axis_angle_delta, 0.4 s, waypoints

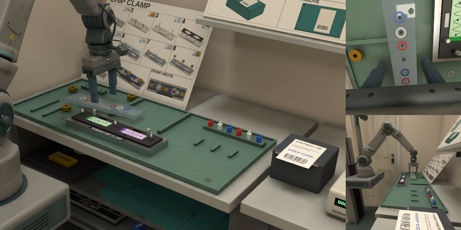R 559 99 57, 0 -8 -100, -100 4 0, 68. Camera -498 -769 620, 78 47 -42, 53 -85 4

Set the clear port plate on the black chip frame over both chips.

position: -0.1 0.0 -2.5; rotation: 0.71 0.69 0.09 0.4
